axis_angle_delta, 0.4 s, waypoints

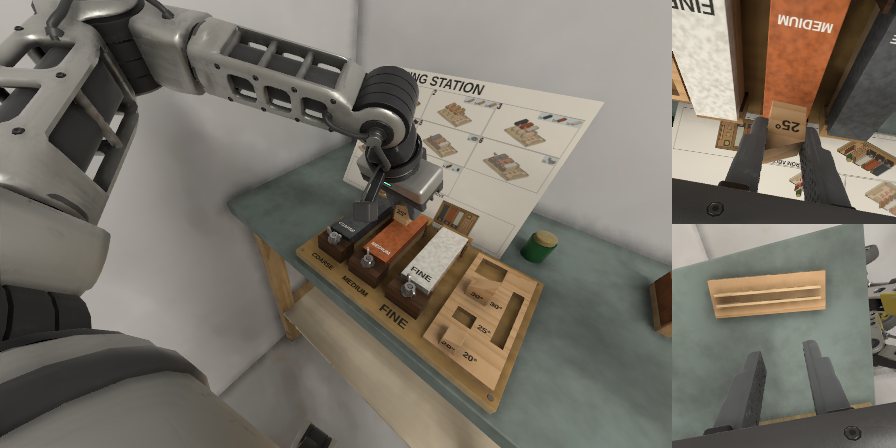R 320 -301 132, 0 0 -100, -97 25 0, 32. L 463 96 119, 45 -15 -88, 32 95 1, 27. Base. Head 29 43. Camera 112 40 390, 64 35 -68, 49 -87 0

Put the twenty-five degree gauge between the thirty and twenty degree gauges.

right position: 0.0 0.0 0.0
left position: -9.4 -12.9 -1.6; rotation: -0.08 -0.04 1.00 3.9; gripper: 0.0
base: 0.0 0.0 0.0
